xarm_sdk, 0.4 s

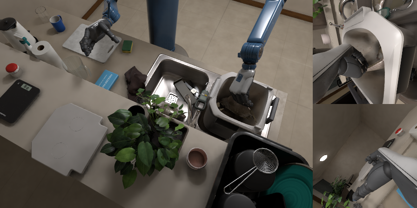R 503 -569 498, 100 8 4, 7 -99 9, 136, tips 21 -16 175, 30 148 177, 6 149 178, -18 150 173, -40 147 146. L 975 103 292, 57 42 -71, -25 91 33, 0, tips 23 -78 169, 30 -86 176, 6 -67 175, -18 -78 173, -39 -81 155. Camera 1258 -505 1242, -41 12 -91, 32 95 -2
right.set_servo_cartesian([503.3, -569.1, 497.7, 65.4, -84.1, 118.9])
right.set_gripper_position(850)
right.move_thumb(21.3, -15.5, 175.3)
right.move_index(29.9, 148.4, 177.0)
right.move_middle(5.6, 149.2, 177.9)
right.move_ring(-17.8, 149.7, 172.7)
right.move_little(-39.9, 147.0, 145.9)
left.set_servo_cartesian([975.4, 102.6, 292.1, 154.7, 38.7, 179.0])
left.set_gripper_position(0)
left.move_thumb(23.2, -77.9, 168.7)
left.move_index(30.2, -85.6, 175.8)
left.move_middle(5.6, -67.3, 175.1)
left.move_ring(-17.7, -78.2, 172.8)
left.move_little(-38.8, -81.2, 155.2)

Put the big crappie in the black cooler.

right.set_servo_cartesian([504.2, -569.3, 497.5, 65.3, -84.0, 119.0])
right.move_thumb(21.2, -15.5, 175.3)
left.set_servo_cartesian([973.2, 113.8, 290.7, 163.1, 35.4, 179.4])
left.move_thumb(24.0, -82.8, 166.6)
left.move_index(29.0, -78.7, 174.2)
left.move_middle(6.1, -64.5, 174.9)
left.move_ring(-17.7, -77.5, 172.7)
left.move_little(-38.8, -80.5, 155.1)
